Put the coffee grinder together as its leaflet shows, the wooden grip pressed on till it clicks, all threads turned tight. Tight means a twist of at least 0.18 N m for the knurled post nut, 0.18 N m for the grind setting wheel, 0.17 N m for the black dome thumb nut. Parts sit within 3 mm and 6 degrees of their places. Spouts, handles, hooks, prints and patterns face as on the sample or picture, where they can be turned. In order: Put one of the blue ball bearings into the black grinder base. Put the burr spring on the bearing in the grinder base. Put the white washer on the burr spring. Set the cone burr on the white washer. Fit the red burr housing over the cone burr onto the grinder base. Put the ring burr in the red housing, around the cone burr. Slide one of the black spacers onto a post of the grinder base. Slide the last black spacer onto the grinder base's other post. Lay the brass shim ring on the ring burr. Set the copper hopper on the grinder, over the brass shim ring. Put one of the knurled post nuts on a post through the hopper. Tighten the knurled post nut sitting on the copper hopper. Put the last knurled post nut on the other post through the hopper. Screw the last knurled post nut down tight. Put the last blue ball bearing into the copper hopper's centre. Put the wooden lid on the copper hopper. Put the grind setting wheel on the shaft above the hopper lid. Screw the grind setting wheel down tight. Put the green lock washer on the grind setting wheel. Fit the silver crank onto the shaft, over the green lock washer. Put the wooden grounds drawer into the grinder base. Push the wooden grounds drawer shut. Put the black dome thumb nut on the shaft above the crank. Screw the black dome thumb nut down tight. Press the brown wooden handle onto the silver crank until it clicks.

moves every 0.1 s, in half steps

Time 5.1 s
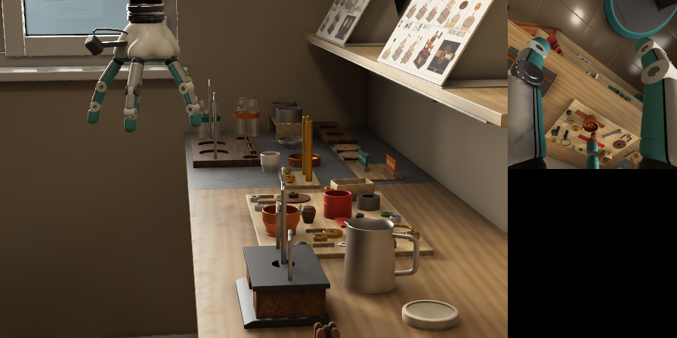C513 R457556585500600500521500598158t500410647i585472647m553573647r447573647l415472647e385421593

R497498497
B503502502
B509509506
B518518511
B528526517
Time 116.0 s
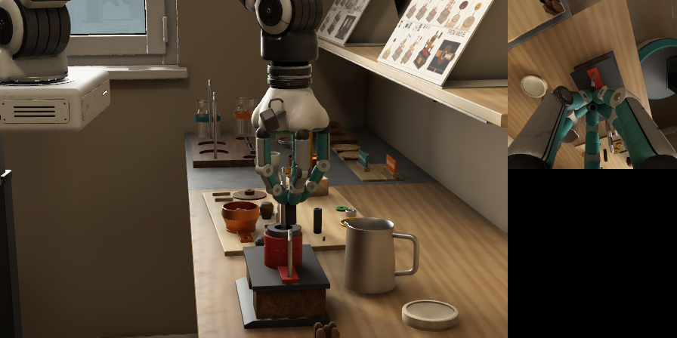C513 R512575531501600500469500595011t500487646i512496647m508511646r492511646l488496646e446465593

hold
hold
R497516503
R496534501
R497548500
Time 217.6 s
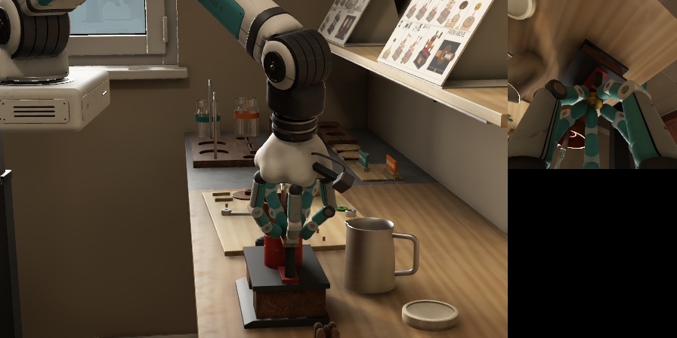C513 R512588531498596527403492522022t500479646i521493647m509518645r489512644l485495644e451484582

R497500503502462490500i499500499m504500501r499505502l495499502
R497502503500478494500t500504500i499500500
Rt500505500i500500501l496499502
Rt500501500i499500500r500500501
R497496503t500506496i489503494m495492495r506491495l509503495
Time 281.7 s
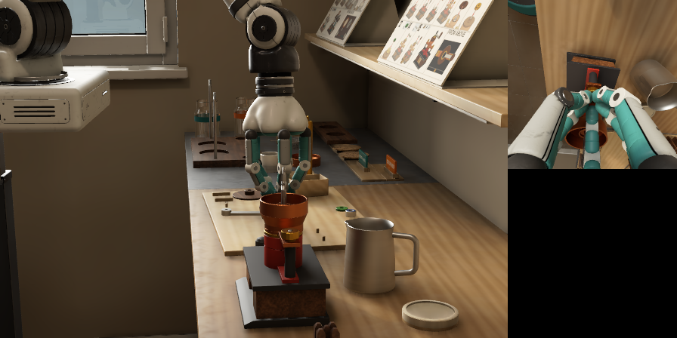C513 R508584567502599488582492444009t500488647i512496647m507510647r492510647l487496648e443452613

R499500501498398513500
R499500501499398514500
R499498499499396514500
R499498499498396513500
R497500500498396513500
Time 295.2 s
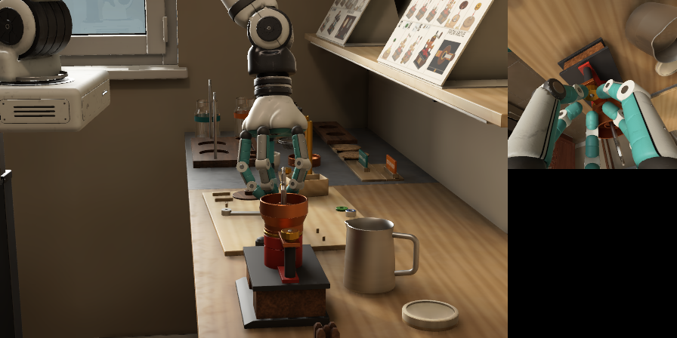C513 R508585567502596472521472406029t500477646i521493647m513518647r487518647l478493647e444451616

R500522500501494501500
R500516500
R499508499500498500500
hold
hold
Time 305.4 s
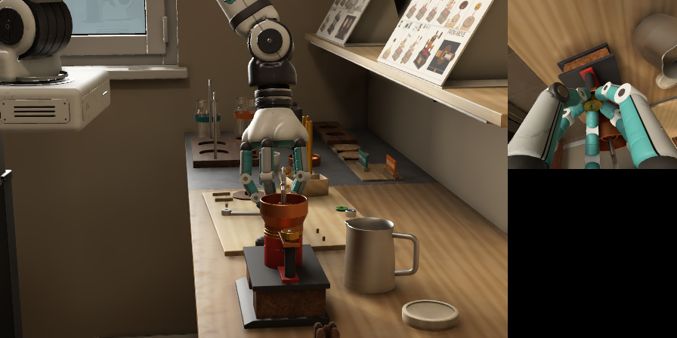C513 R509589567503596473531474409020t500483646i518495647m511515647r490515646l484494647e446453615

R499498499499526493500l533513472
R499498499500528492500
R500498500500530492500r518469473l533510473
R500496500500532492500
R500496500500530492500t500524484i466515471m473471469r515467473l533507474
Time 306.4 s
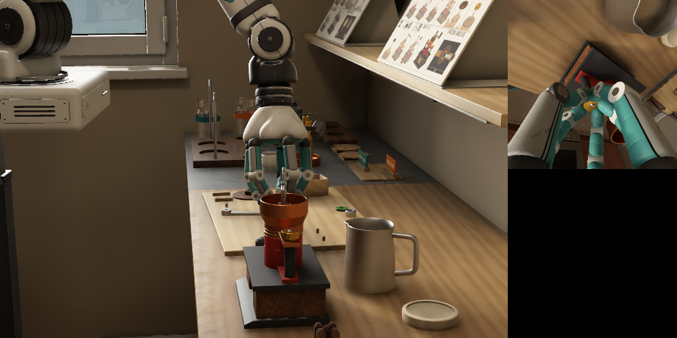C513 R509588567503596472477474406016t500484645i510488644m512509645r498516644l482500646e446453615

R496504498502512496500t501524484i478527477m473480475r505464475l539498470
R496504498501506499500t501524484i479528477r504463474l539496471
Rt501524484i479529477m472480475r503462474l539495471
Rt501524484i480530477m471481475r502461474l540494470
hold
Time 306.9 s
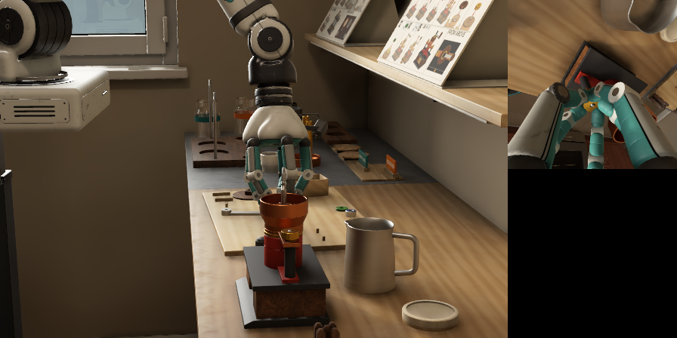C513 R509588567503596472472474407016t500484645i510488644m512509645r498517645l482499646e446453616

Ri481532477r500460472l540492469
R499498499500500500500
Rt501523484m470482475r500459472l541491469
Ri474513478m479475474r515468473l530520474
Ri478501482m489474477r521470471l523526478
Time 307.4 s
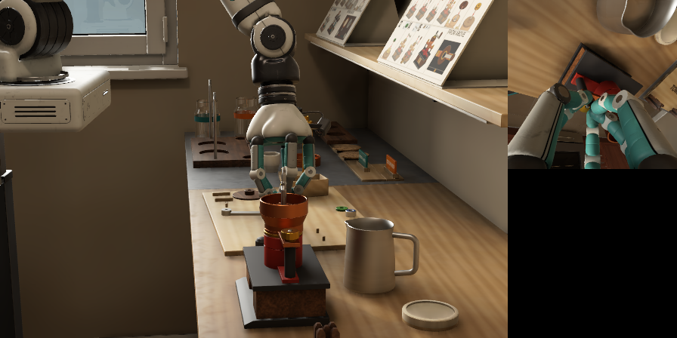C513 R511587567504596472473474407011t500487644i503502637m493505637r490516647l492484642e445452616

Rt500521485i483503487m498482487r521469471
Ri490503491m508499507l523523479
R489504497i493503493m509505512
hold
R488506495500498503500t500516488i494503494m508507511r518469473l521519481
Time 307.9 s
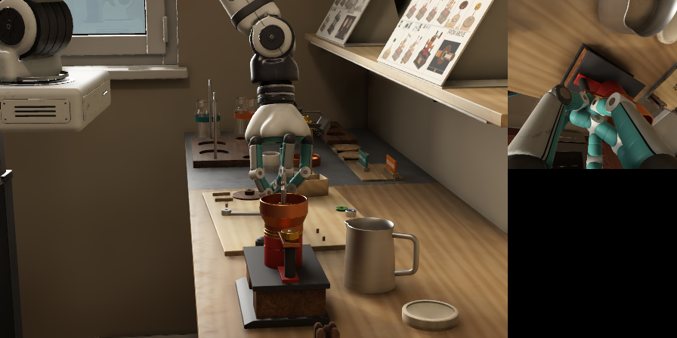C513 R510587568504596472472474408016t500490643i495501633m486489622r493519647l492487641e445452616

R488506495501494504500t500506495i505499503m513515517r511479485l511514491
R485508495501488507500t500493501i520494510m521526523r500494496l494508501
R485508495500480508500t500487504i524491512m524529524r495501500l485505506
R488508495500478508500m520523517r494502500l486505505
R495510497500480508500t500492503i514492507r494502501l490504503
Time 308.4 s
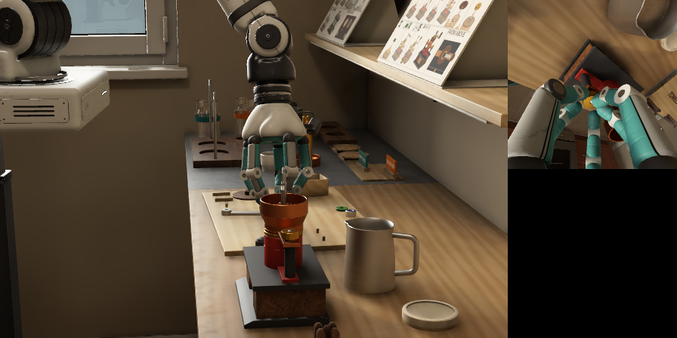C513 R509587567503596473485473405025t500478646i511498641m509516646r489519646l478491646e445452616

R496504498500480508500t500497501i515493508m506504502r497500500l496502501
R497492500500480506500t500500501i517492509m503502501r498499500l499502500
R499478499500484506500t500501500i511494507m501500500l499500500
R500466500500492503500t500504498i502498501m497495498r503495498l505501498
R501462507t500501500i498501499m501500500r500499500l502500500
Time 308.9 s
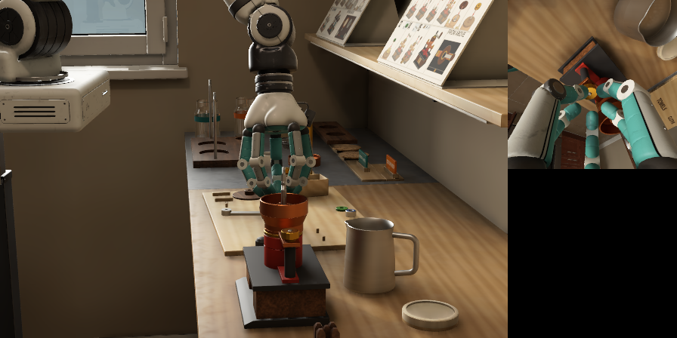C513 R509582567503596473498473404025t500479646i521493646m511516646r488517646l478493646e443450617

R505466520m501501500l502500500
R515474540501496501500
R526486565503492503500
R536494588505490503500l501500500
R543502602507486505500
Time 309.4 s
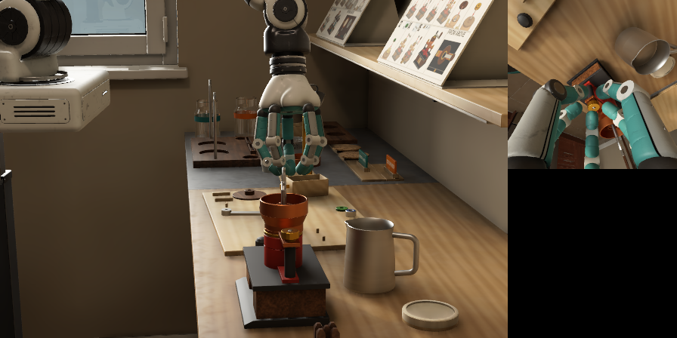C513 R516578584502597476505475403028t500478647i521493646m513518646r487517646l479493646e442448623

R544508609510482505500
R544512609512480505500
R545514607512478505500
R545518607511476503500
R544522609511476503500
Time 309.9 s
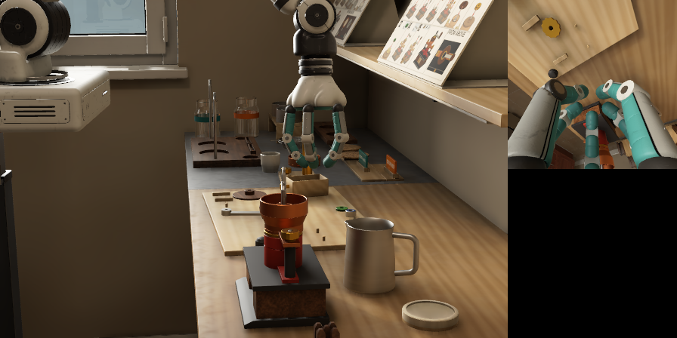C513 R529582615502599485526485405028t500478647i521493646m513518646r487517646l479493646e451452632

R545524607512476505500
R545526604514478504500
R544530603513478502500
R543534602511478501500
R541538600511482501500
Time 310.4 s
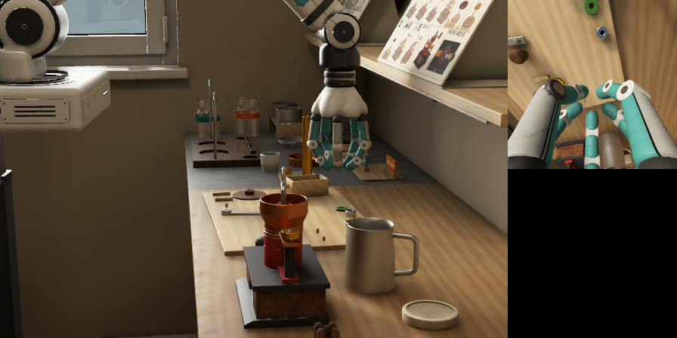C513 R542591644500600496546496411028t500478647i521493646m513518646r487517646l479493646e462462642

R536540588508486500500
R530540570506488500500
R523536552504492499500
R515530535504496499500
R507520520
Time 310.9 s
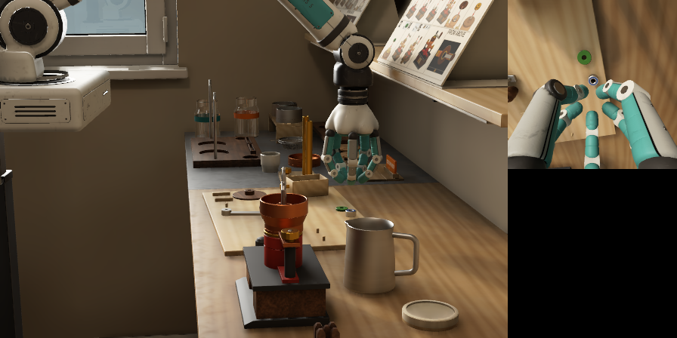C513 R549601661499600500553500415028t500478647i521493646m513518646r487517646l479493646e470474650

hold
R499500499
hold
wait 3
R499496496
hold
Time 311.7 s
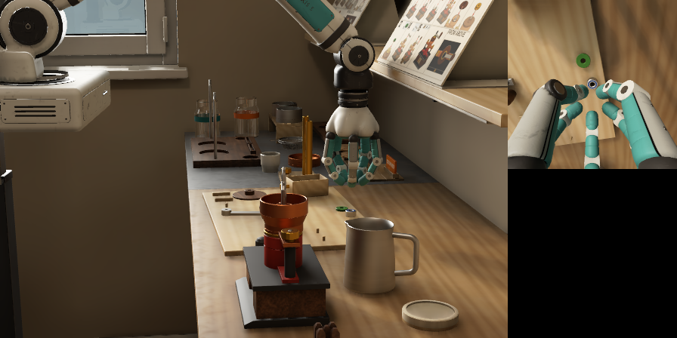C513 R549602661500600500553501415028t500478647i521493646m513518646r487517646l479493646e471475650

hold
hold
R499512499
R497526497
R496542498499500499500
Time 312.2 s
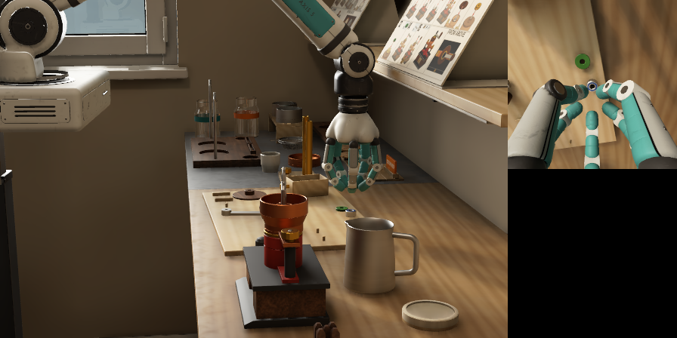C513 R549606661500600500553500415028t500478647i521493646m513518646r487517646l479493646e472476650

R496550498
R496550498
R497542497
R500530497
R499518499
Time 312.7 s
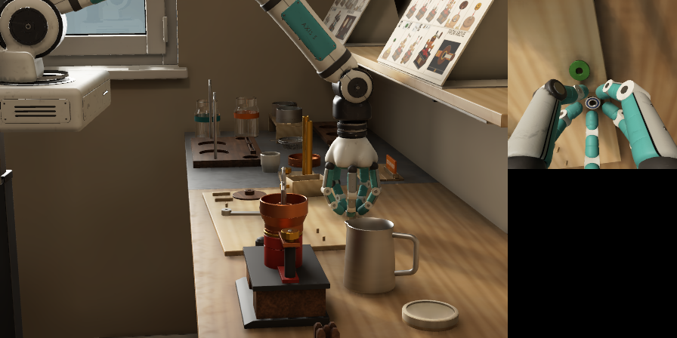C513 R549618661500600500553500415028t500478647i521493646m513518646r487517646l479493646e476484651

R499506499
hold
Rt500502500i499500500m499499500r501499500l501500500
Rt500506500i495501500m497496500r503496500l505501500
Rm495494500l508503500
Rt500506500i495502500m497496500r503496500l505502500
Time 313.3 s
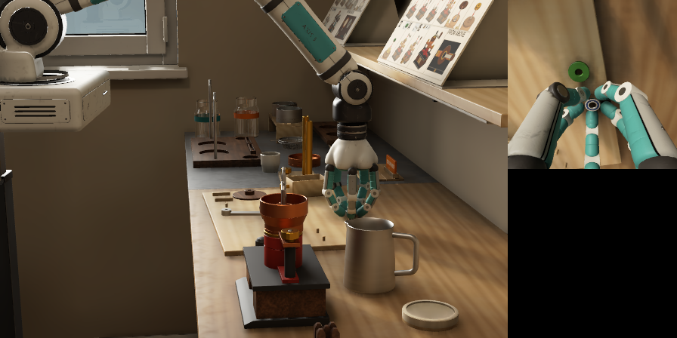C513 R549618661500600500553500415020t500482647i517494647m511515647r489515647l483494647e476484651

Rt500501500i495502500m497496500r501500500l505502500
R497500497t500502499i499501499m499498499r501499499l502501499
Rt500505497i495502497m496494497r504495497l506502497
Rt500509495i491503494m493491493r507491494l510503493
Rt500510495i488504493m492488492r508489493l513504492
hold
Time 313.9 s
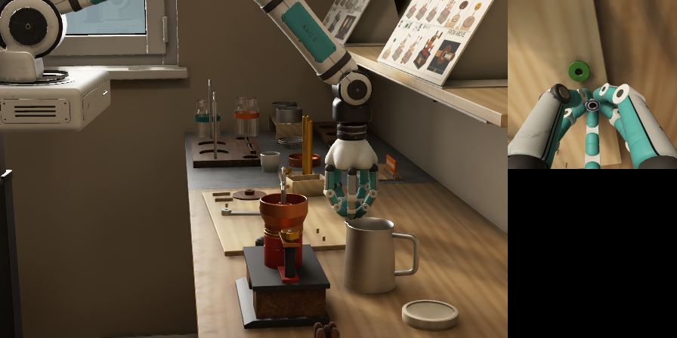C513 R549618661500600500553500415017t500484647i515495646m510513647r490514646l485495646e476484651

Rm492489493l512504494
hold
hold
R496480496
R495460488
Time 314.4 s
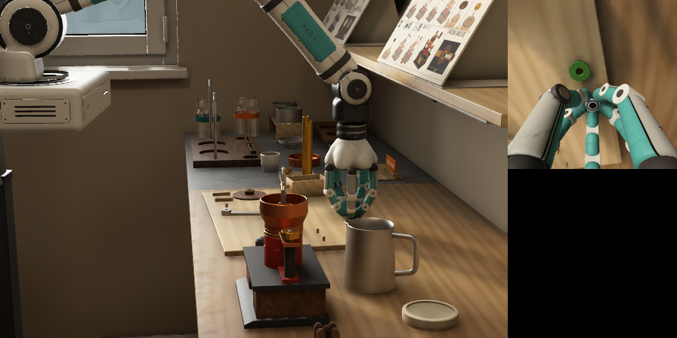C513 R549617661500600500553500415017t500484647i515495646m510513647r490514646l485496647e476483651

R489438470501504499500
R482424449500508500500
R476418428500512500500
R469420412500516500500
R466426402500520500500
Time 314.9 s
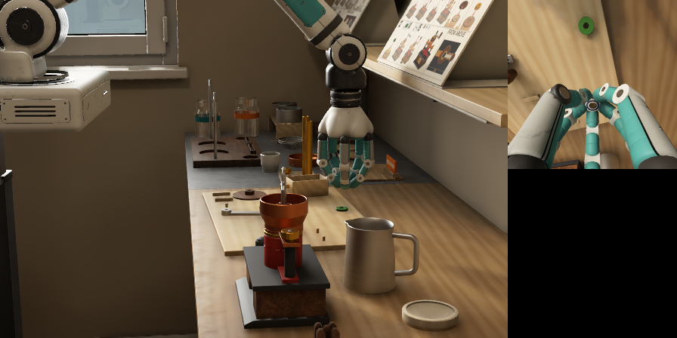C513 R544598645501600500545500411017t500484647i515495646m510513647r490514646l485496647e466467642

R463432399499522501500
R463438396499524501500i489505494r506489494
R465442395500526500500
R463446393500526500500
R461450390500526503500
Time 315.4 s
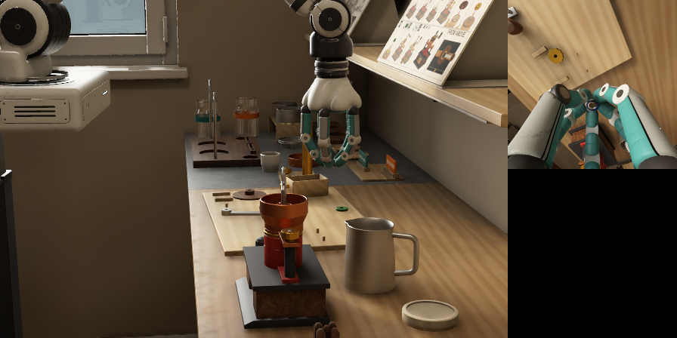C513 R534581617501600500523500403017t500484647i515495646m509514647r490514646l485495647e454455630

R461452390499526501500
R461454390499526501500
R459458389499526501500
R461462387500524500500
R461464387500522500500
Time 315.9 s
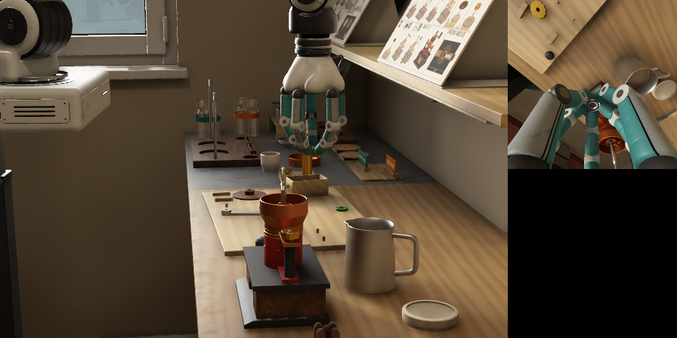C513 R523569586501600500498500400017t500484647i515495646m509514647r490514646l485495647e444450620

R458466387499522501500
R459472389497520500500
R463478393497516500500
R468486408499512501500
R473496425500508500500
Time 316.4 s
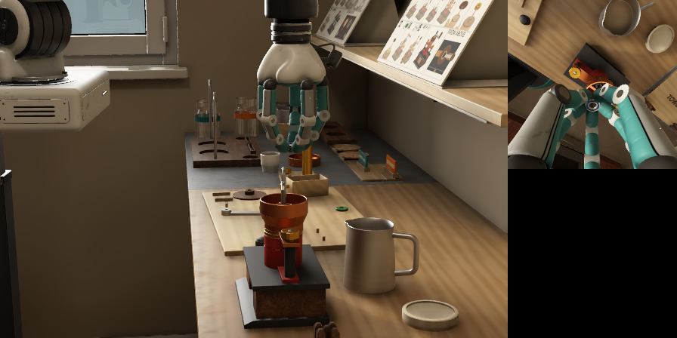C513 R513563556500600499481500402017t500484647i515495646m509514647r490514646l485495647e440451609

R479506449500504500500
R487512471
R495508488
R497500497497502500500
hold
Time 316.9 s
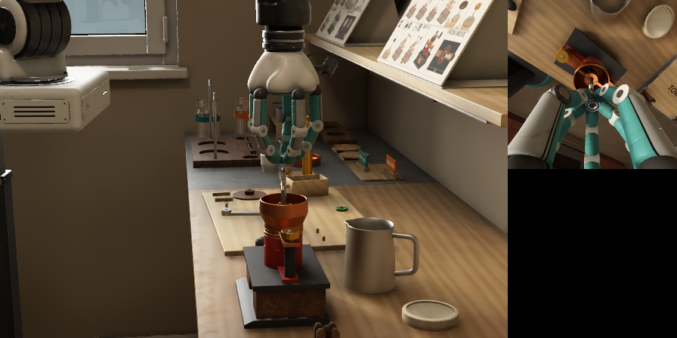C513 R510565548500600499479499402017t500484647i515495646m509514647r490514646l485495647e440453605

hold
hold
hold
R498498504
hold
R498498504
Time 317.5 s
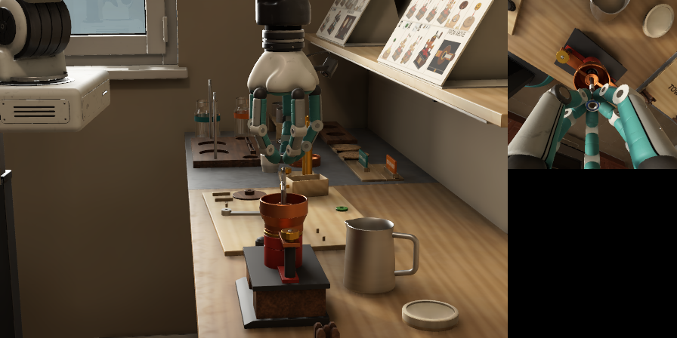C513 R510565549500600499479499402017t500484647i515495646m509514647r490514646l485495647e440453606

hold
Ri490504494r507489493l513504492
hold
R496506501
R497522503503500500500
